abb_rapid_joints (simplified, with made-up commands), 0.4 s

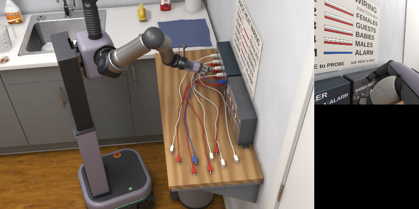R joints 143 30 16 131 36 88 15, 521 -261 193, 84 -14 -52, 10 -91 41, 11, tips 13 22 105, 13 57 106, 5 36 62, -8 34 55. Torso joints 846. Base. Camera -174 -1566 1328, 23 70 -68, 93 -35 -5
MoveAbsJ [142.6,30.0,15.5,130.5,35.7,88.4,14.7], v10, fine, tool0;
g_MoveTo 11.2;
Set_thumb [12.5,22.5,104.6];
Set_index [12.9,56.6,105.6];
Set_middle [5.4,36.0,62.1];
Set_ring [-8.2,34.1,55.2];
Set_torso [845.7];
Set_base [0.0,0.0,0.0];

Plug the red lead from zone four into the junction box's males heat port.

MoveAbsJ [149.0,30.1,-12.9,137.2,9.8,87.8,15.8], v300, fine, tool0;
g_MoveTo 10.7;
Set_thumb [12.7,22.5,104.7];
Set_index [12.8,56.0,105.8];
Set_middle [5.4,36.1,62.4];
Set_ring [-8.1,34.1,55.3];
